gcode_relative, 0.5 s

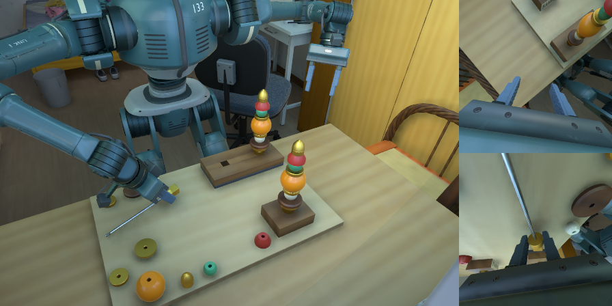R 383 -153 830, -17 50 -85, -94 -33 0, 29. L 306 357 969, 27 -32 -91, -77 -64 0, 60. Base. Camera 958 -255 1404, -71 34 -62, 44 90 0

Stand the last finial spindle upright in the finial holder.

T1 G91 G1 X-6.3 Y14.7 Z37.2 A-6.7 B-2.8 C23.2 S18.0
